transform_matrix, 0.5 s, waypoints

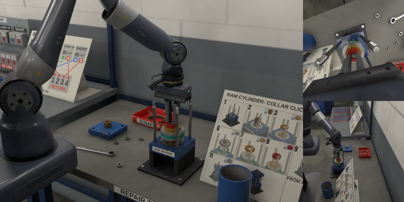R 406 -283 177, 0 0 -100, 0 100 0, 16. Base. Camera -528 -850 665, 77 53 -36, 57 -82 -2
matrix: -1.000 -0.004 0.003 0.406 -0.004 1.000 0.000 -0.283 -0.003 0.000 -1.000 0.177; gripper: 0.016
base: 0.000 0.000 0.000

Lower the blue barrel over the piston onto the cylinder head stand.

matrix: -1.000 -0.004 0.004 0.405 -0.004 1.000 0.000 -0.289 -0.004 0.000 -1.000 0.268
